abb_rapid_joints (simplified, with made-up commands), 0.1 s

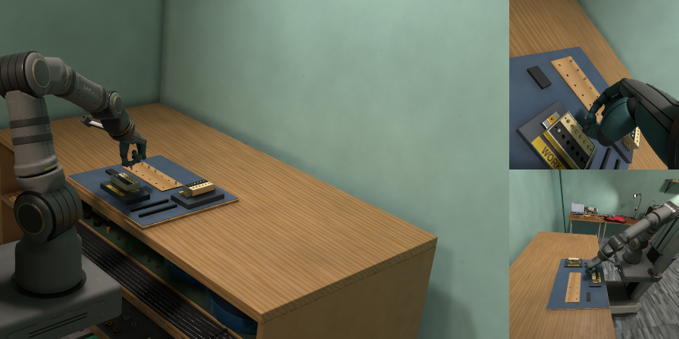R joints -112 18 -81 119 5 23 24, 422 238 75, 1 0 -100, 98 17 1, 0, tips 14 32 90, 16 45 92, 5 37 58. Torso joints 457. Base. Camera -618 -1243 843, 65 66 -38, 73 -67 10
MoveAbsJ [-112.1,18.4,-80.7,119.5,4.9,23.2,23.7], v10, fine, tool0;
g_MoveTo 0.0;
Set_thumb [14.3,32.0,90.1];
Set_index [16.3,44.5,91.5];
Set_middle [5.4,36.8,57.7];
Set_torso [456.7];
Set_base [0.0,0.0,0.0];

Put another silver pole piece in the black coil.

MoveAbsJ [-127.7,19.3,-92.5,124.8,3.0,23.1,28.6], v800, fine, tool0;
Set_thumb [15.4,34.1,88.7];
Set_index [16.6,42.1,90.2];
Set_middle [5.4,36.8,57.6];
Set_base [0.0,-0.1,0.0];
